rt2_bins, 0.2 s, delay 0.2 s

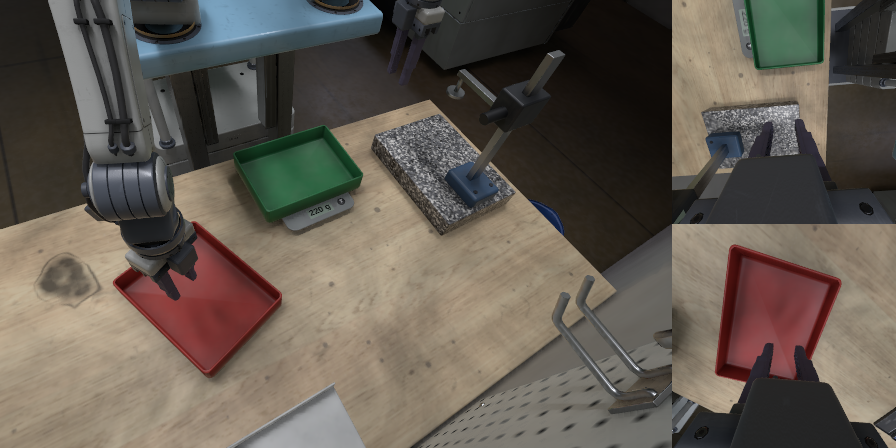R 716 -326 117, 0 0 -100, 53 -85 0, 28. L 544 180 262, 0 0 -100, -100 -1 0, 28. Camera 1009 -307 684, -41 38 -83, 50 85 14

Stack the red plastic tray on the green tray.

0 132 116 110 128 127 119 166 128 128 128 128 128 128 164
